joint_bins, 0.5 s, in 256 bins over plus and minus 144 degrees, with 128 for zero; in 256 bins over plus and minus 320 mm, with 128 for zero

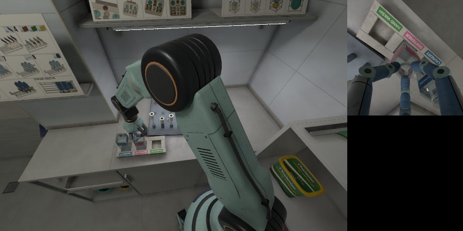R joints -26 31 101 -3 43 -57, 452 224 967, 0 1 -100, 10 100 1, 23, tips 0 -19 146, 17 10 146, -17 10 146. Torso joints 312. Base. Camera 41 182 1561, 61 -24 -76, -37 -93 0

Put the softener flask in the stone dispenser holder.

128 129 128 128 127 128 42 128 128 128 128 128 128 128 128 128 128 128 128 128
